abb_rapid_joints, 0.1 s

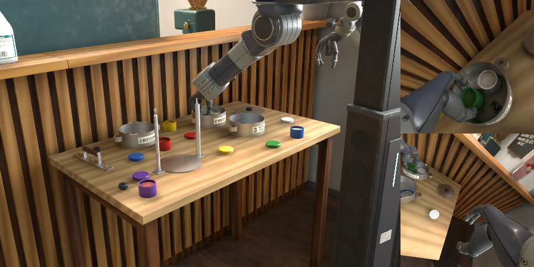R joints 77 42 -54 125 45 -103 10, 401 -319 255, 0 0 -100, 100 0 0, 53, tips 15 13 124, 24 81 125, 6 81 125, -10 40 66, -22 39 59. L joints 12 54 -67 49 21 -54 50, 669 99 38, 1 0 -100, -100 -10 -1, 46, tips 15 -16 124, 24 -76 125, 6 -76 125, -10 -43 56, -22 -42 51. Torso joints 622. Base. Camera -805 948 579, 82 -46 -34, -50 -87 -2
T_ROB_R: MoveAbsJ [76.9,41.7,-53.9,125.4,45.2,-102.7,10.2], vmax, fine, tool0;
T_ROB_R: g_MoveTo 53.1;
T_ROB_R: Set_thumb [15.4,12.7,124.4];
T_ROB_R: Set_index [23.9,80.8,125.5];
T_ROB_R: Set_middle [6.1,80.8,125.3];
T_ROB_R: Set_ring [-9.9,40.0,66.2];
T_ROB_R: Set_little [-21.7,39.1,59.3];
T_ROB_L: MoveAbsJ [12.1,53.6,-67.0,49.0,20.9,-53.5,49.6], vmax, fine, tool0;
T_ROB_L: g_MoveTo 45.5;
T_ROB_L: Set_thumb [15.1,-15.7,124.2];
T_ROB_L: Set_index [23.7,-76.2,125.4];
T_ROB_L: Set_middle [5.7,-76.2,125.0];
T_ROB_L: Set_ring [-10.2,-42.8,55.7];
T_ROB_L: Set_little [-21.8,-41.7,51.0];
Set_torso [621.9];
Set_base [0.0,0.0,0.0];

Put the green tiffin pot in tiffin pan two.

T_ROB_R: MoveAbsJ [77.0,41.7,-53.9,125.5,45.2,-102.7,10.2], vmax, fine, tool0;
T_ROB_R: g_MoveTo 52.7;
T_ROB_R: Set_thumb [15.3,12.9,124.3];
T_ROB_R: Set_index [23.9,80.9,125.5];
T_ROB_R: Set_middle [6.0,80.4,125.3];
T_ROB_R: Set_ring [-9.9,40.0,66.3];
T_ROB_R: Set_little [-21.6,39.1,59.4];
T_ROB_L: MoveAbsJ [12.1,53.6,-67.1,49.1,20.8,-53.5,49.7], vmax, fine, tool0;
T_ROB_L: g_MoveTo 52.2;
T_ROB_L: Set_thumb [14.9,-12.1,124.2];
T_ROB_L: Set_index [24.0,-79.9,125.3];
T_ROB_L: Set_middle [5.7,-79.8,124.9];
T_ROB_L: Set_ring [-10.5,-42.3,55.9];
T_ROB_L: Set_little [-21.3,-41.2,51.4];
Set_base [0.0,-0.1,0.0];
